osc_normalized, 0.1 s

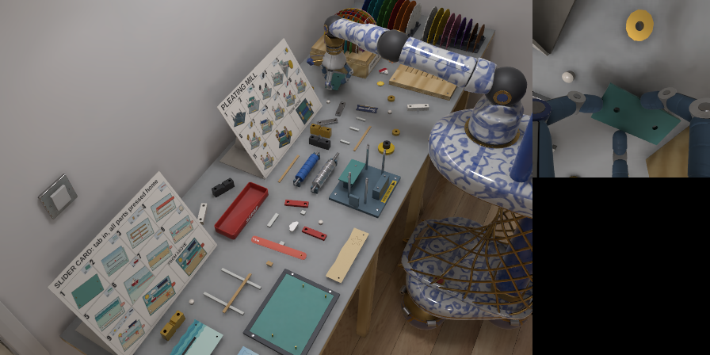R 673 -136 37, 0 0 -100, 13 -99 0, 49, tips 0 -31 136, 30 15 138, -30 15 137. Base. Camera -68 1325 1290, 42 -54 -73, -84 -53 -9

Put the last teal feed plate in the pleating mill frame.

[-0.141, -0.031, 0.055, 0.000, 0.000, 0.000, 0.52, 0.000, 0.000, 0.000, 0.000, 0.000, 0.000, 0.000, 0.000, 0.000, 0.000, 0.000, 0.000]
